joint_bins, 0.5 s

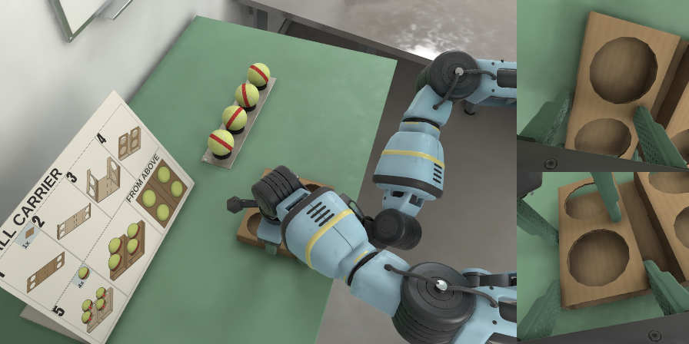R joints 127 -6 -119 86 -133 73 115, 597 67 20, 74 -5 -67, -10 -99 -3, 84. L joints 120 7 -98 44 -79 79 31, 671 73 34, 0 -14 -99, -8 -99 14, 70. Torso joints 352. Base. Camera 581 549 904, 16 -58 -80, -97 -26 -1

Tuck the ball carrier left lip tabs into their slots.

130 129 129 130 129 129 126 239 124 141 141 136 139 122 118 162 128 128 128 128
